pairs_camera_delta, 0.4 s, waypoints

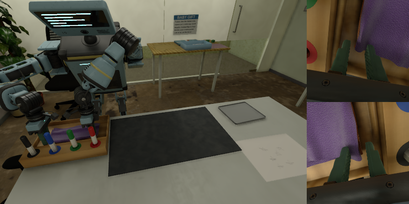R -513 182 742, 3 89 45, 19 43 -88, 26. L -303 156 777, 5 89 45, -20 -44 88, 26. Base. Camera 1351, -2 -83 -55

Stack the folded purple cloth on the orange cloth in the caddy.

R: position x=-1 y=-31 z=-8 rotation rx=+0.5 ry=+0.0 rz=+0.0 grip=+40 | L: position x=-1 y=-31 z=-8 rotation rx=+0.9 ry=+0.0 rz=+0.1 grip=+40 | base forward=+0 left=+0 turn_left=+0.0
